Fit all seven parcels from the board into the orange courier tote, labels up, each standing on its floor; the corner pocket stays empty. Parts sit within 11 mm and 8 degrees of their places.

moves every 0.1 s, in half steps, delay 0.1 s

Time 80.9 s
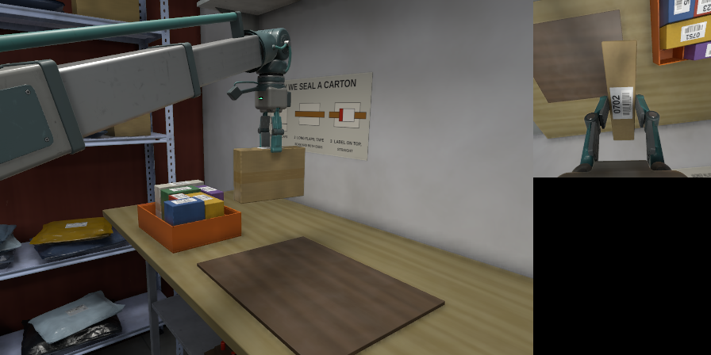C511 R502520463500600500454500589041e492471441

R407458533500546500500
R407470533500546500500
R407480533500548500500
R407488533501548501500
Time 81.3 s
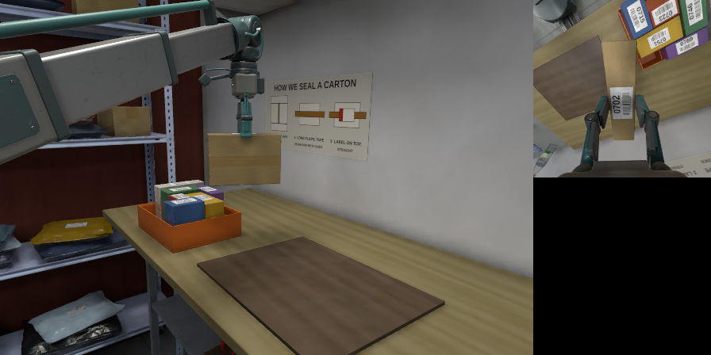C511 R486514469500600499481501598041e477464447

R409494531501548501500
R410494533500548500500
R407496533500548500500
R407494533500548500500
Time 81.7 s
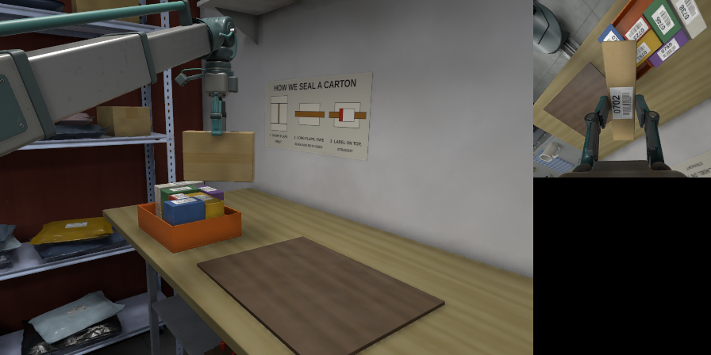C511 R472513474500600500507500600041e463463451

R407496533500546500500
R407494533500546500500
R408496534500546500500
R408494534500548500500
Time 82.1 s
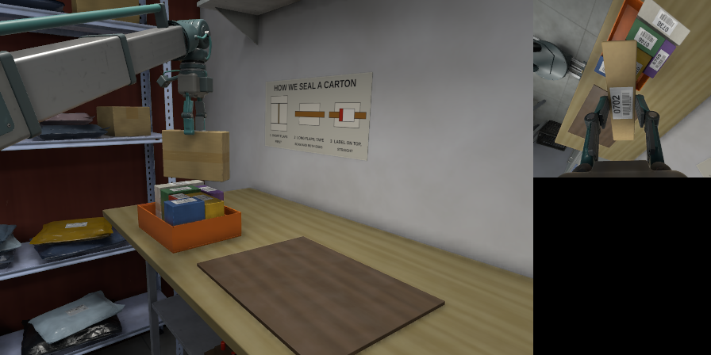C511 R453513480500600499538501592041e449463457

R409494531500548500500
R409494531500548500500
R409496531501546501500
R413500530501544501500
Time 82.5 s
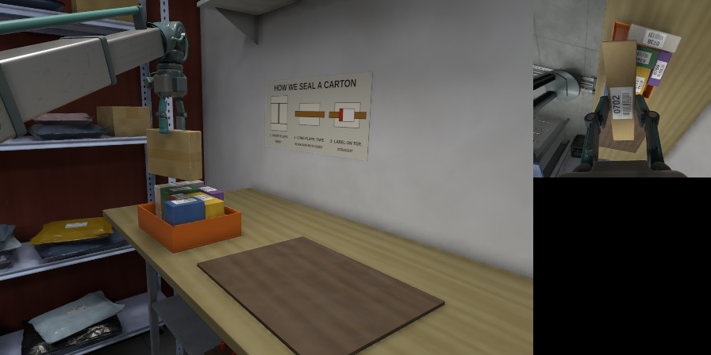C511 R437513486500600499563500577041e435463462

R430512525500536500500
R451528516500526500500
R474538508500514500500
R490538504
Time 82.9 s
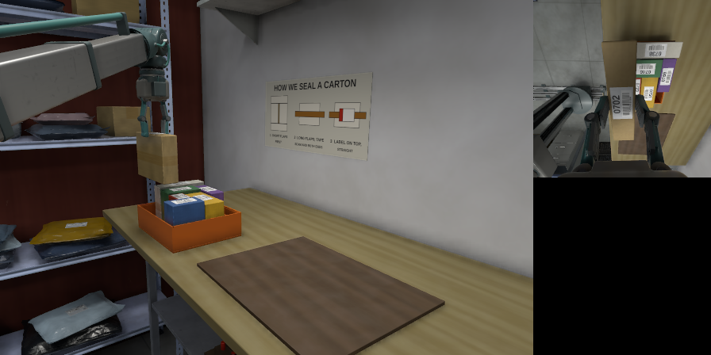C511 R426517490500600500578500563041e424466467

R497524500
hold
hold
R501494499
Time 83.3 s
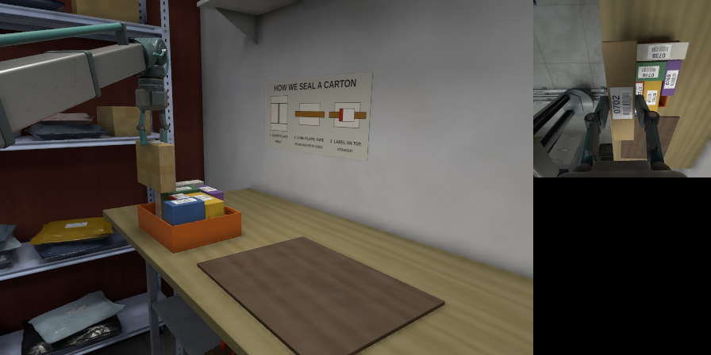C511 R425522491500600500579500562041e423471467

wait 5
R500494497
hold
hold
R499506499
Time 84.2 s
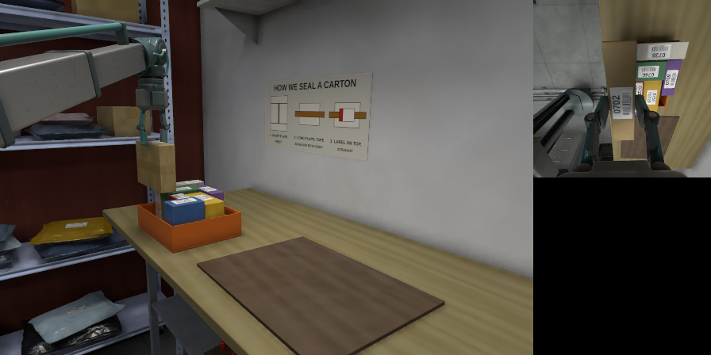C511 R425522491500600500579500562041e423471467

R501522499
R501538499
R501546499
R501552499
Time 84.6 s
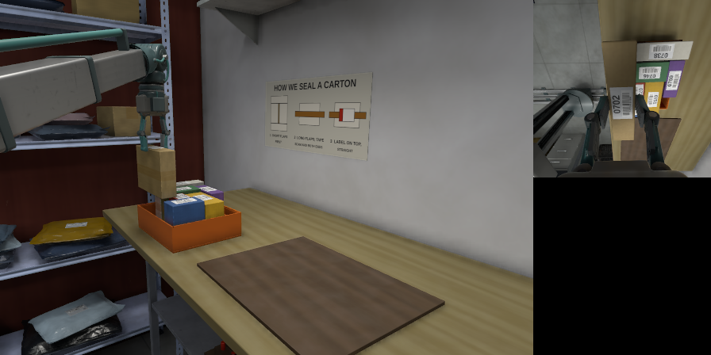C511 R425525491500600500579500562041e423474466

R503556497
R504556499
R504560499
R501564499
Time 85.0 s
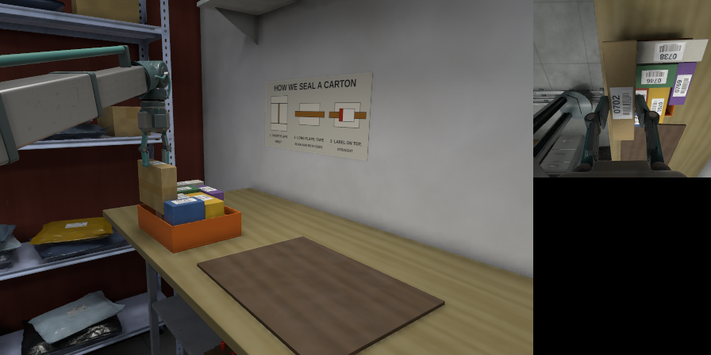C511 R426536490500600500579500562041e423484466

R499570499
R499566499
R500554500
R500538500
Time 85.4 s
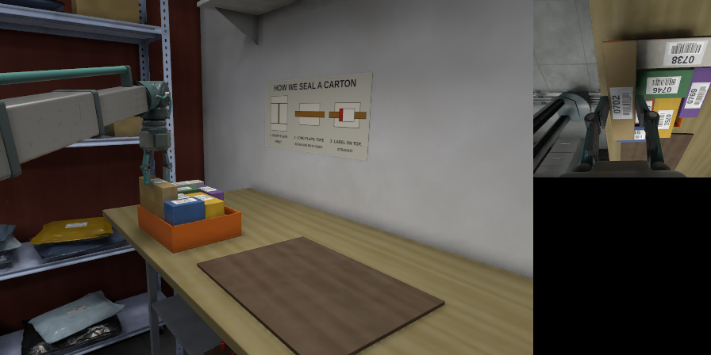C511 R426550490500600500579500562041e423495466

R500524500
R499512499
hold
hold
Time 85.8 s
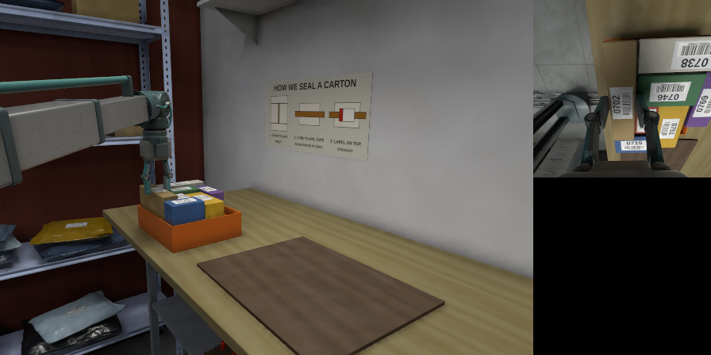C511 R426555491500600500579500562041e423500466

hold
R501500499500500500510
hold
hold
hold
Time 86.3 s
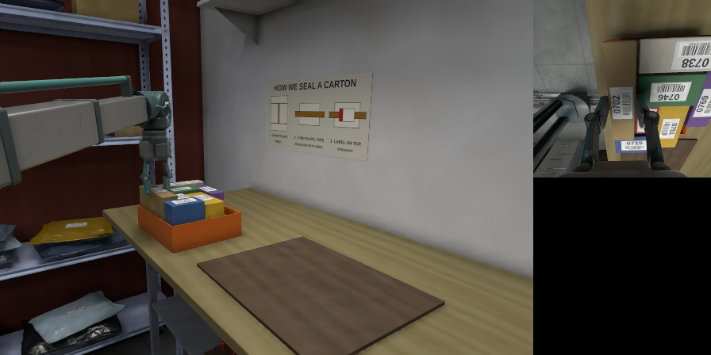C511 R426555490500600500578500562044e423500466

hold
hold
R500498500
R500486500
R500468500500500500540
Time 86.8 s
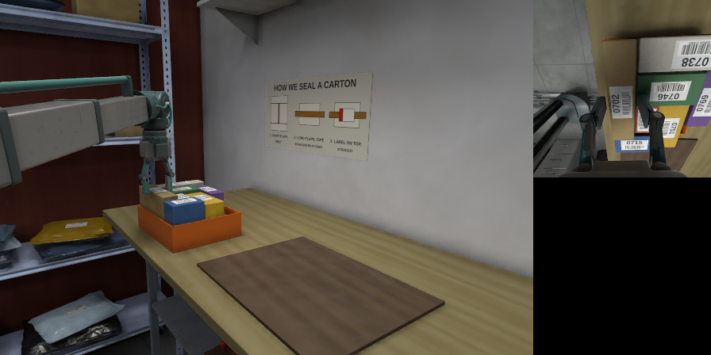C511 R426555490500600500579500562052e423500466

R500442500500500500540
R500422500500500500540
R500408500500500500540
R499406499500500500533
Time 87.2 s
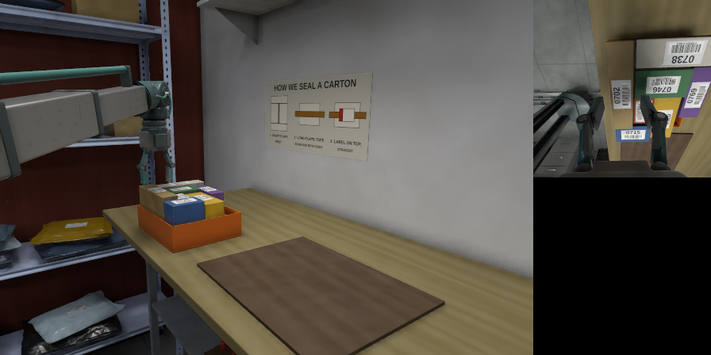C511 R426546490500600500579500562063e423493466

R500420500
R500442500
R500468500
R500486500
